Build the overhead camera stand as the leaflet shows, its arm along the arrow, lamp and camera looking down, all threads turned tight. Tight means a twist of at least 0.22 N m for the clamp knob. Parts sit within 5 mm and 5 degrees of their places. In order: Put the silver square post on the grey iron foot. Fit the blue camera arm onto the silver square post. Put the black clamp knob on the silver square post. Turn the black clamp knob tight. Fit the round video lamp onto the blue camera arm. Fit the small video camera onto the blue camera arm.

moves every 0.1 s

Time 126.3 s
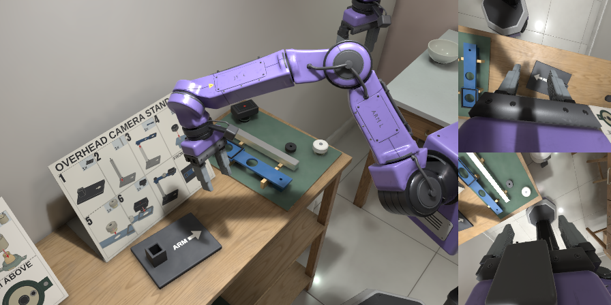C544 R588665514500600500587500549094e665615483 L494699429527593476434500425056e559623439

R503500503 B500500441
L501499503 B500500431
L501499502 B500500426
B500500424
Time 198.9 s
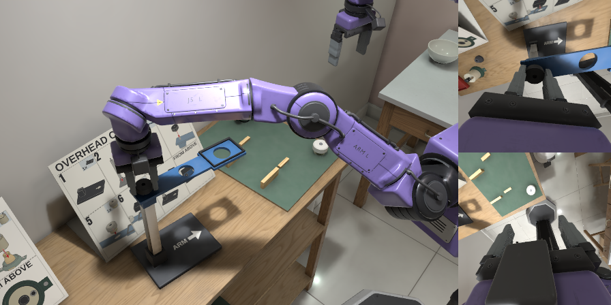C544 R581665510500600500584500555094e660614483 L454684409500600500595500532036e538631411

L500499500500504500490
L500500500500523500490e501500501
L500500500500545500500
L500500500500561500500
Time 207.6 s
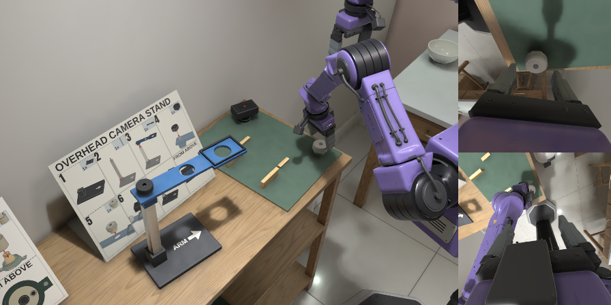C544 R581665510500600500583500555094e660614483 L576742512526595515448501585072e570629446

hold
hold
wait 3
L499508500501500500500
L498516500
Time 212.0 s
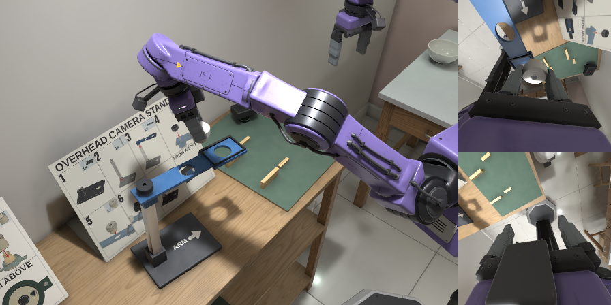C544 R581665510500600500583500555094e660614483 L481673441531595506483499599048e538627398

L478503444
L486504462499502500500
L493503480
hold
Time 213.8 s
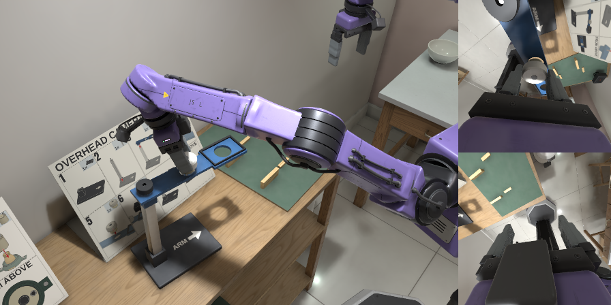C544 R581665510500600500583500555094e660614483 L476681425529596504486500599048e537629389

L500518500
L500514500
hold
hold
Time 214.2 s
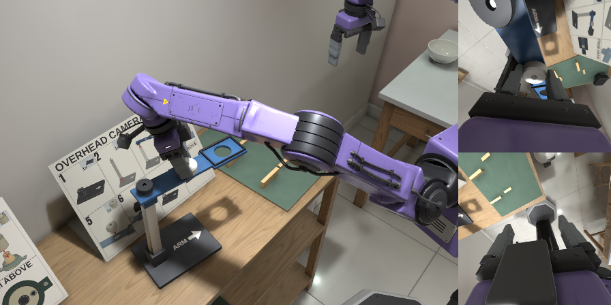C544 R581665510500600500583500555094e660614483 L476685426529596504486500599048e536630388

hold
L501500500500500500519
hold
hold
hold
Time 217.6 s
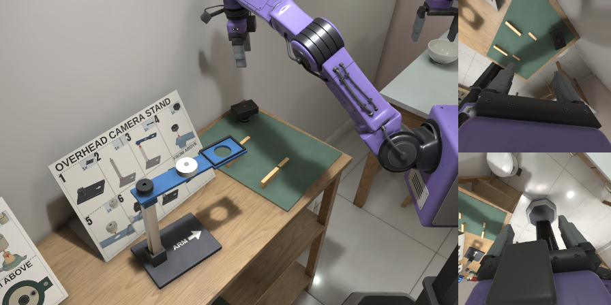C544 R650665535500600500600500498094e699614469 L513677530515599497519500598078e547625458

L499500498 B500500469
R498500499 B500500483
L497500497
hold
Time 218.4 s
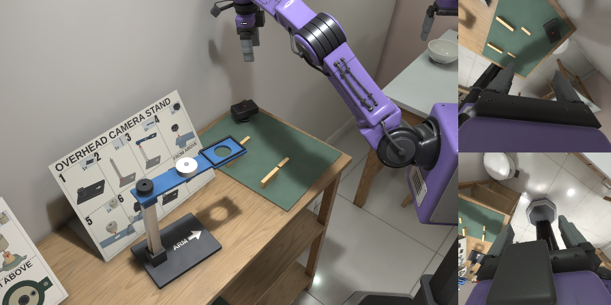C544 R654665535500600500600500493094e702614466 L518677536515599497523500597078e550625464

R500499500
hold
hold
hold
hold
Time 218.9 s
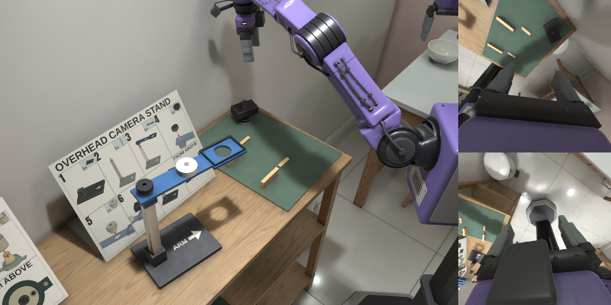C544 R654665535500600500600500493094e702615466 L518677536515599497523500597078e550625464

L500515506500494501500
L498532512500488503500
L496552519500481504500
L493562523501478505500
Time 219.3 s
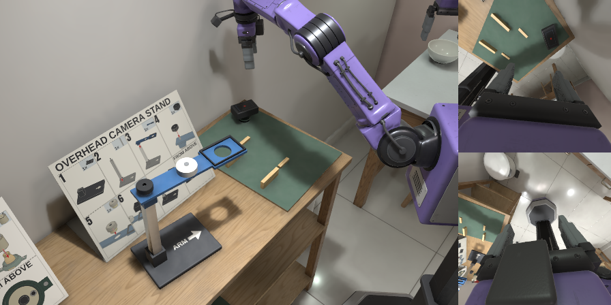C544 R654665535500600500600500493094e702615466 L517688540513599498509501600078e550626467

L492569524501476505500
L491571524500476506500
L493572523500476506500
L494571523500477506500
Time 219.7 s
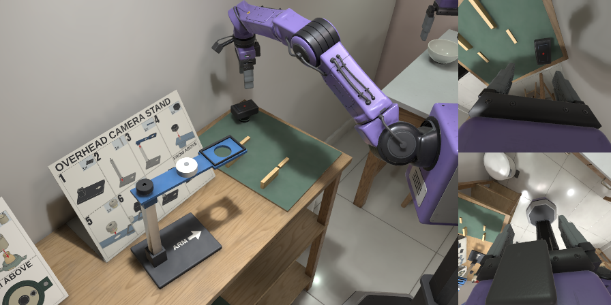C544 R654665535500600500600500493094e702614466 L514712548507600500481501598078e550634476

L496570521500478505500
L497566519500479505500
L499555513499482504500
L500542508500486503500
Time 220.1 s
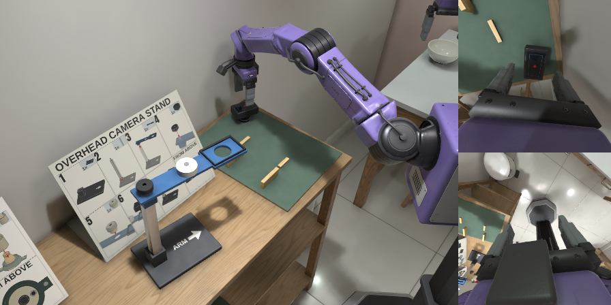C544 R654665536500600500600500493094e702614466 L513733554502600500458501591078e552645486

L500524503500492502500
L500511501
hold
hold
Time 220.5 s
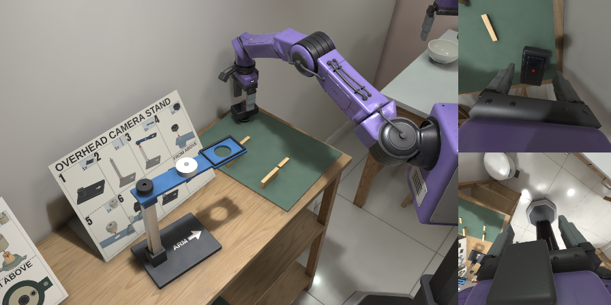C544 R654665535500600500600500493094e702614466 L513737554500600500454500589078e553649488

hold
L502509499
L503517499500500501500
L503524498
L502523499
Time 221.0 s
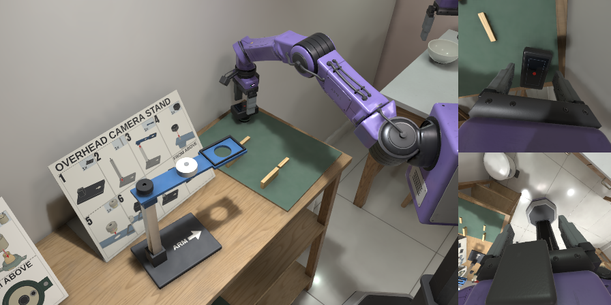C544 R654665535500600500600500493094e702615466 L514742554500600500454500589078e553650489

L501516500
hold
hold
hold
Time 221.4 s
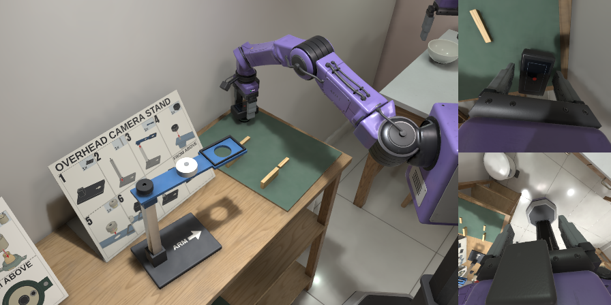C544 R654665535500600500600500493094e702615466 L514746554500600500454500589078e553652490

hold
L500500500500500500460
L500500500500500500460
L500500500500500500460
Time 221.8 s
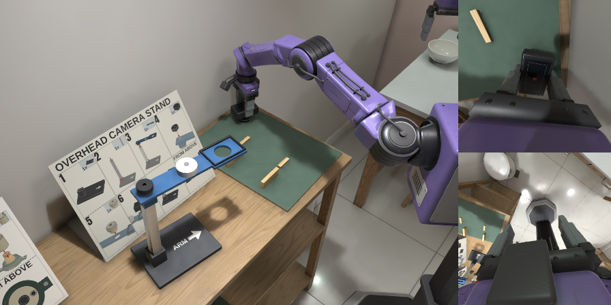C544 R654665535500600500600500493094e702615466 L514746554500600500454500589053e553652490

L500500500500500500490
L500491500500500500490
L500476500500500500490
L502456500500501500500
L506438500500503500500
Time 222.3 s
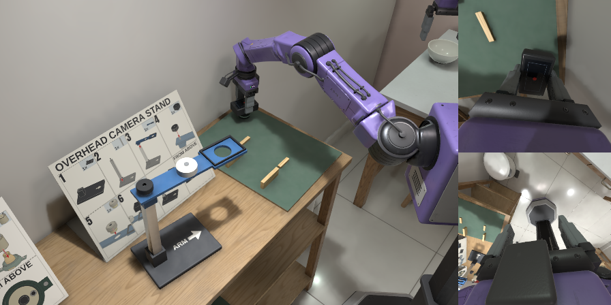C544 R654665536500600500600500493094e702615466 L514740554500600500454500589053e553649489

L513428499500504500500
L521423498500505500500
L529422497500506500500
L535423496499507500500e522456480
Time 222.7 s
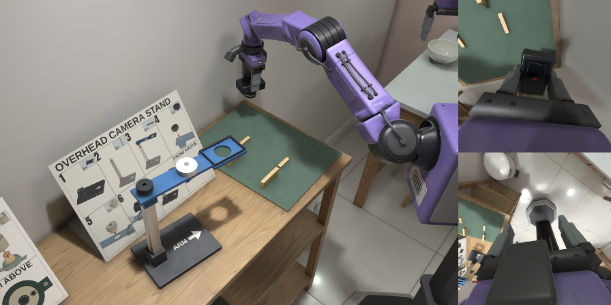C544 R654665535500600500600500493094e702615466 L520716554499600501459499591054e557634482

L540424495499507500500
L542425494499507500500
L543426495500508499500
L541425497500508499500
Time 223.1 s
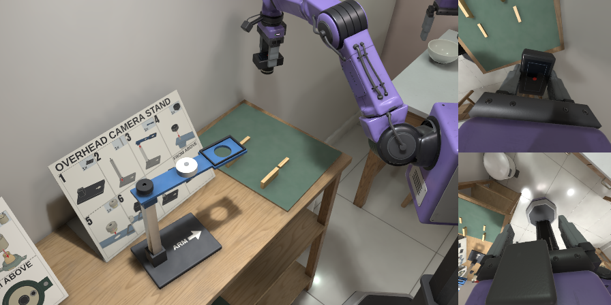C544 R654665535500600500600500493094e702614466 L533691552499600500467499594054e565621475

L535428500500508499500
L526434503499507500500
L517450503499506500500
L509471503
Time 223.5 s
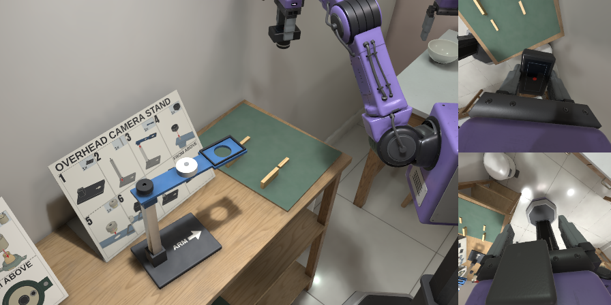C544 R654665535500600500600500493094e702614466 L543669553499600500475500597054e570617473

hold
hold
hold
hold
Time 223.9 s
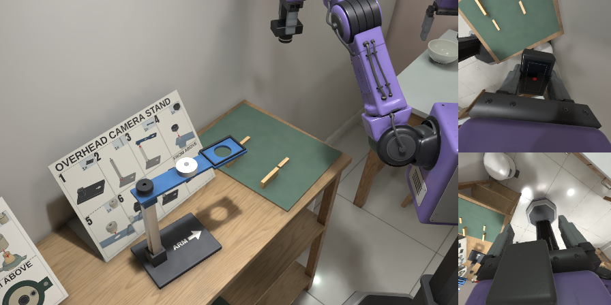C544 R654665535500600500600500493094e702614466 L544666553500600500476500597054e570617473

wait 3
L501498499
hold
hold
L501499500
L501499500
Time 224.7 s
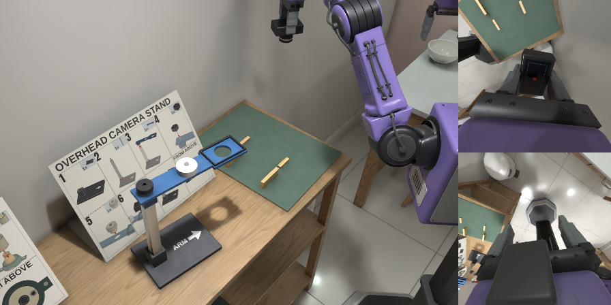C544 R654665535500600500600500493094e702614466 L544666553500600500476500597054e570617473

hold
hold
B500500505
B500500515
B500500527
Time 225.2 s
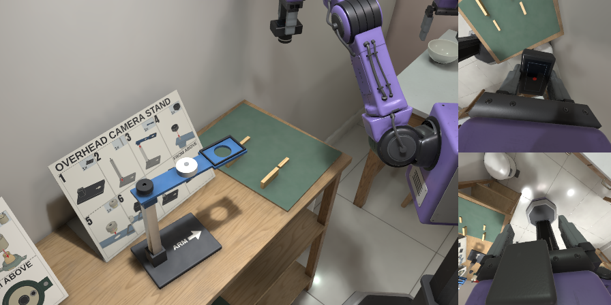C544 R653665536500600500600500495094e701614467 L542666552500600500475500597054e569617472

L498499498 B500500538
R497500499 B500500548
B500500557
L499499498 B500500565
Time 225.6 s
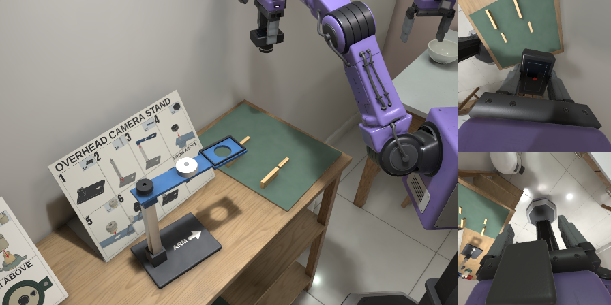C544 R637665534500600500600500508094e694614472 L525666536500600500463500593054e562617460

R500499499 B500500572
B500500578
L500499498 B500500582
B500500584
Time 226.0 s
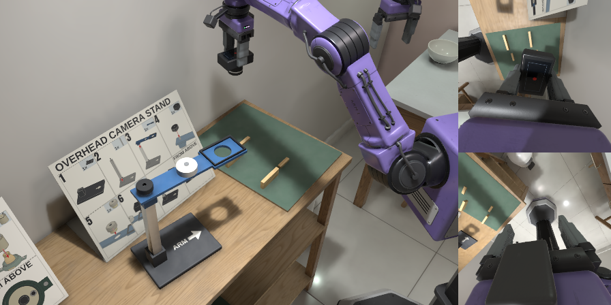C544 R611665527500600500596500529094e680615479 L502666505500600500444500583054e554617439

B500500585
B500500585
R501500499 B500500583
B500500579
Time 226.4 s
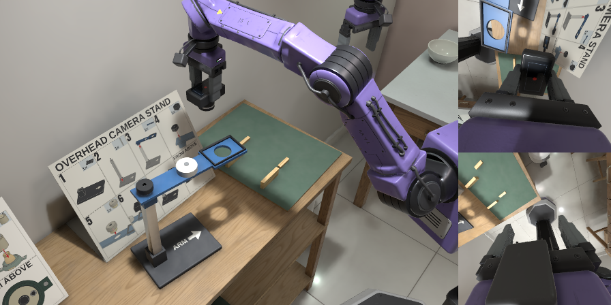C544 R585665513500600500586500551094e663615483 L484666465500600500426500567054e551617414

B500500574
B500500568
B500500560
R502499501 B500500551
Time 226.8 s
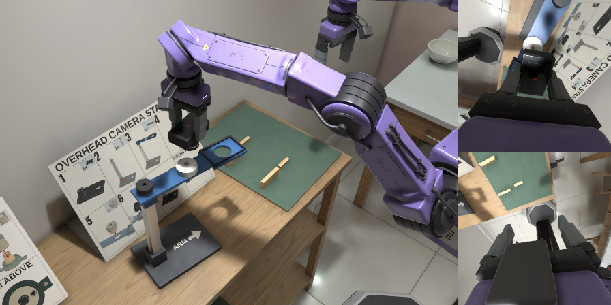C544 R567665497500600500575500567094e650615483 L477666431500600500414500551054e553617394

L501498502 B500500541
B500500531
R501500502 L501499503 B500500519
R501500502 B500500508
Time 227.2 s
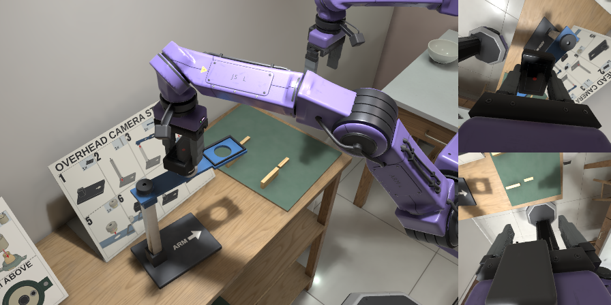C544 R559665488500600500568500573094e643614482 L476666414500600500410500543054e555617384

R502500502 L501499503
R502500502
hold
hold
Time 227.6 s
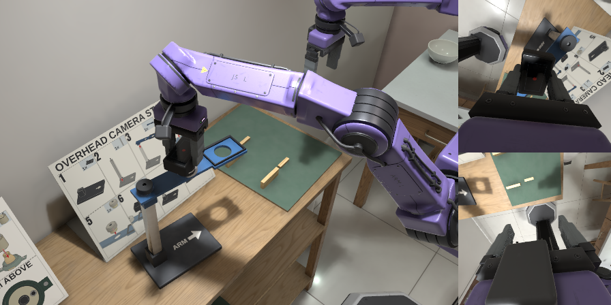C544 R559665489500600500568500574094e643614482 L477666414500600500409500542054e555617384

hold
L507497513500506500500
L515495529500513500500
L526499545500520500500
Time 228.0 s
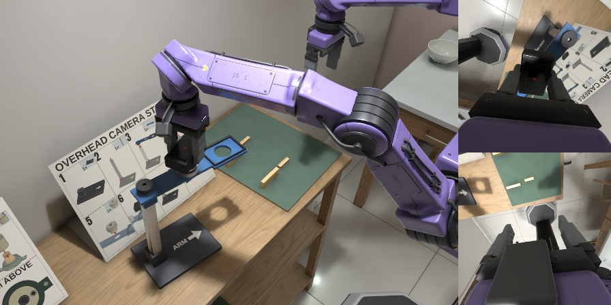C544 R559665489500600500568500574094e643614482 L478665418500600500412500548053e556616386

L533507552500524500500
L537514552500525500500
L537517547500523500500
L532515537500519500500
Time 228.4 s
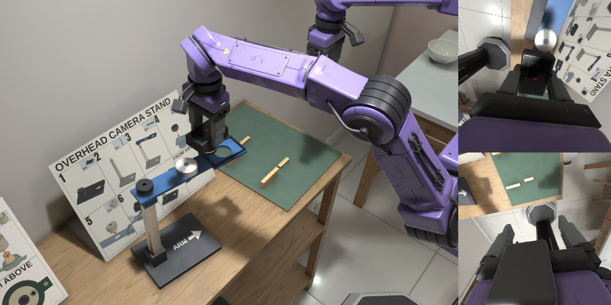C544 R560665489500600500568500574094e643614482 L489669435500600499429500570053e560614390

L525511528500514500500
L515505516
L508502508
hold
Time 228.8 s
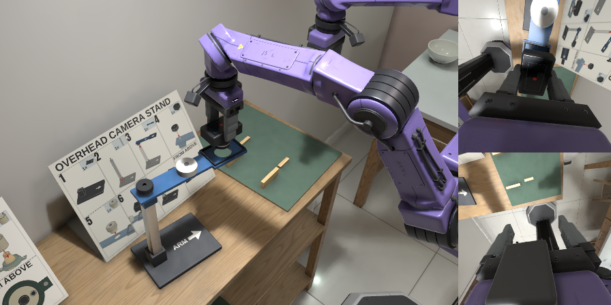C544 R560665489500600500568500574094e643614482 L496672442499600499438500578053e563612391

hold
hold
hold
hold
hold
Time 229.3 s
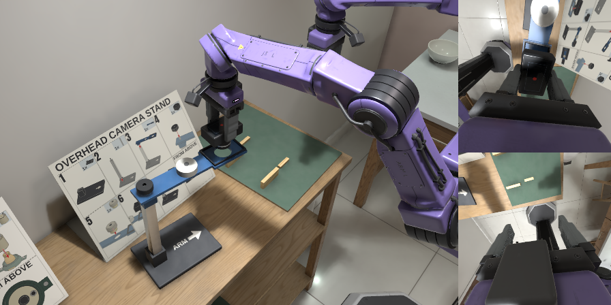C544 R559665489500600500568500574094e643614482 L496672442500600499438500578054e563612391

L500499499
hold
hold
hold
hold
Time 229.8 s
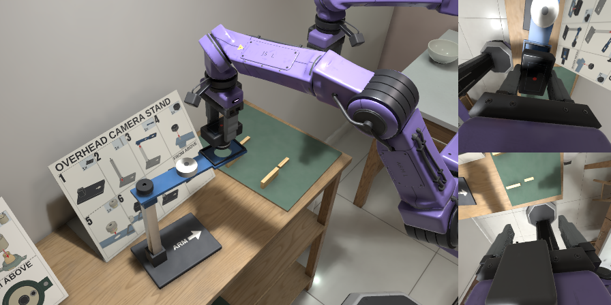C544 R559665489500600500568500574094e643614482 L496672442500600499438500578053e563612391

L501505499502501502500
L502511499503502503500
L502515498503502503500
L502514499502501502500
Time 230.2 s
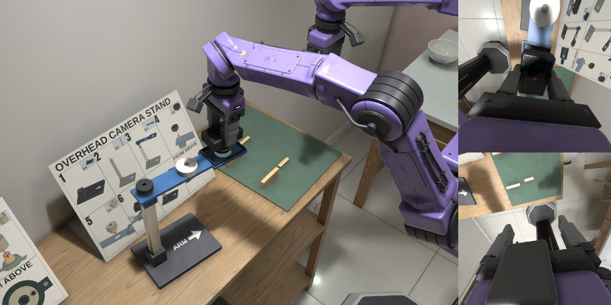C544 R559665489500600500568500574094e643614482 L496676442497600502439496579053e563611389

L501514499
L501516500
L501519500
L500522500
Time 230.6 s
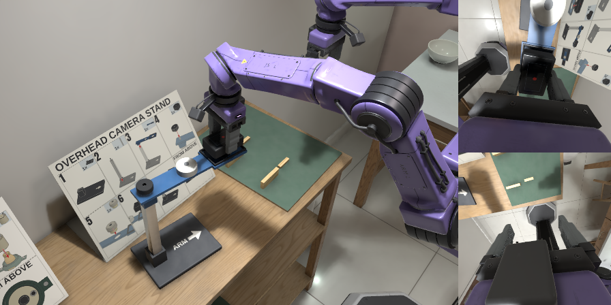C544 R560665489500600500568500574094e643614482 L497682442496600503439496579054e563612388

L499516500
L500508500
hold
hold
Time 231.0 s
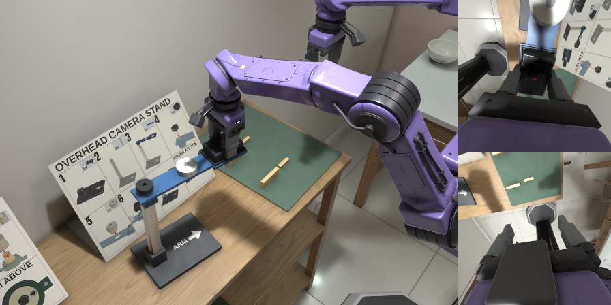C544 R560665489500600500568500574094e643614482 L497685442496600502439496579054e562612389

hold
L500500499501500500520
hold
hold
L500500500500500500500
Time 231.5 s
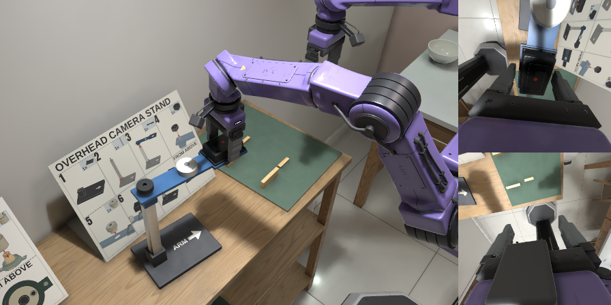C544 R560665489500600500568500574094e643614482 L496685441496600503439495579074e562612388

L500498501
L500487501
L500473501
L500460500
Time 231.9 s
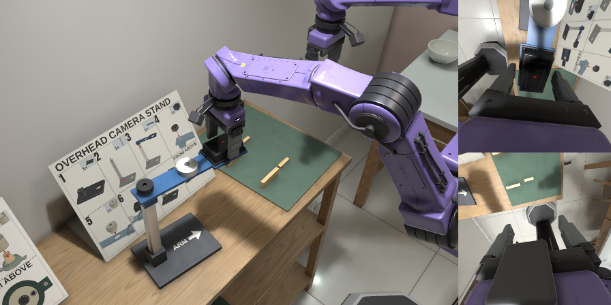C544 R559665489500600500568500574094e643614482 L496682442496600503439495579074e563612388

L501455499
L501457500
L501463500
L500477500
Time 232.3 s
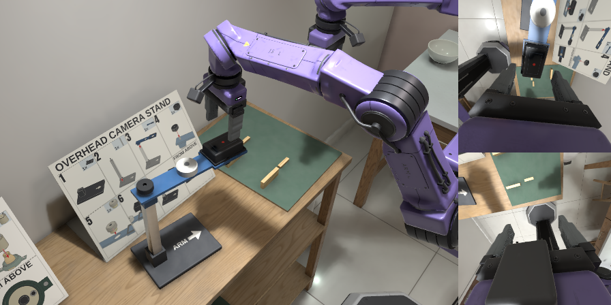C544 R560665489500600500568500574094e643614482 L497667442496600503439495579074e565611388

L500489500
hold
hold
L500500500
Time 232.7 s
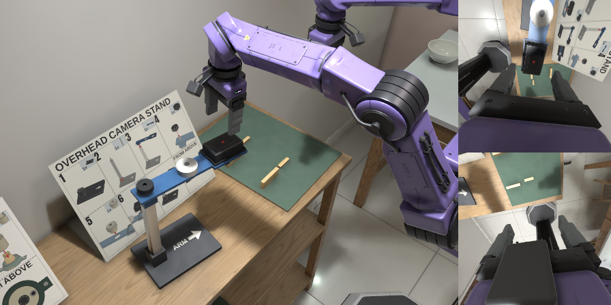C544 R560665489500600500568500574094e643614482 L496665442496600503439495579074e565610388

hold
hold
hold
hold
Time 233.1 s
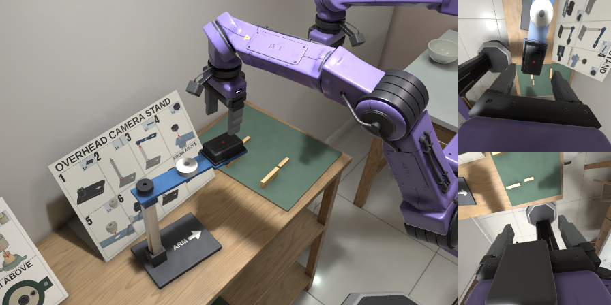C544 R560665489500600500568500574094e643614482 L496665442496600503439495579074e565611388

hold
